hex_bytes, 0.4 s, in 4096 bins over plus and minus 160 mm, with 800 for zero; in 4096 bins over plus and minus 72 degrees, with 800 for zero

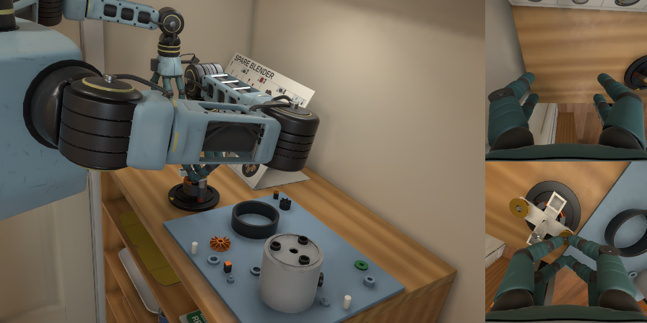R -50 476 897, 1 100 0, 91 -1 -41, 5, tips 17 -11 128, 19 10 129, -19 5 130, -19 -5 130. L -171 416 1191, 0 100 -1, 52 -1 -85, 91, tips 18 53 131, 19 -54 131, -19 -53 131, -19 53 131. Base. Camera 577, 5 44 90, 99 -10 0

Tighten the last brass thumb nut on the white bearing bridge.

8017F181E8017F2889FFF8008008008008008008008008008008008008028038008008008002FA800800800800800800800800800800800800800800800
